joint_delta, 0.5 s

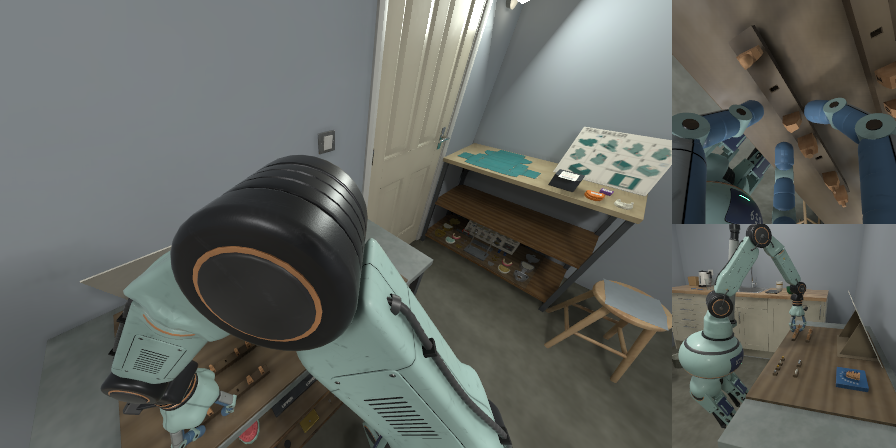R joints -40 20 116 -10 37 107, 312 276 39, 0 0 -100, 50 -86 0, 40, tips 0 -28 147, 24 14 147, -24 14 147. Torso joints 239. Base. Camera 41 155 650, 60 -51 -61, -64 -77 0

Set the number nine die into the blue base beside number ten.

R500499500500500499485t500509500i493496500m508495500 B500500500
